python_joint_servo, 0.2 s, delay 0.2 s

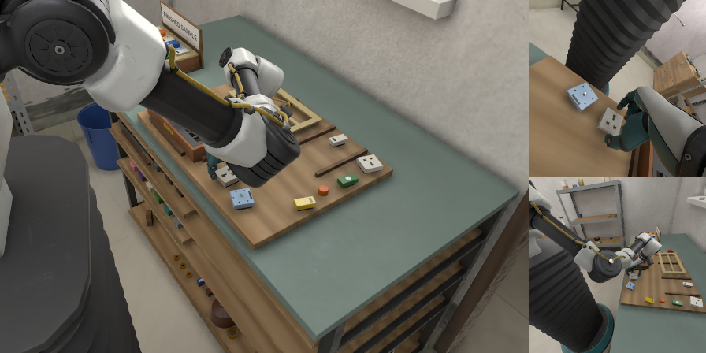R joints 4 43 84 78 -104 -111, 304 -413 57, 0 0 -100, -35 94 0, 36, tips 15 12 124, 15 81 125, 7 43 74, -10 40 66, -21 39 59. Torso joints 438. Base. Camera -459 -249 743, 70 -24 -67, -28 -96 4
arm.servo_j([0.074, 0.758, 1.461, 1.353, -1.816, -1.929])
arm.gripper.move(0.036)
arm.move_thumb(0.015, 0.012, 0.124)
arm.move_index(0.015, 0.081, 0.125)
arm.move_middle(0.007, 0.043, 0.074)
arm.move_ring(-0.010, 0.040, 0.066)
arm.move_little(-0.021, 0.039, 0.059)
torso.move(0.438)
base.move(0.000, 0.000, 0.000)

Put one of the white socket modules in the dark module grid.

arm.servo_j([0.087, 0.731, 1.422, 1.317, -1.814, -1.960])
arm.move_thumb(0.015, 0.011, 0.125)
arm.move_index(0.015, 0.082, 0.125)
arm.move_middle(0.007, 0.044, 0.074)
arm.move_little(-0.021, 0.039, 0.060)
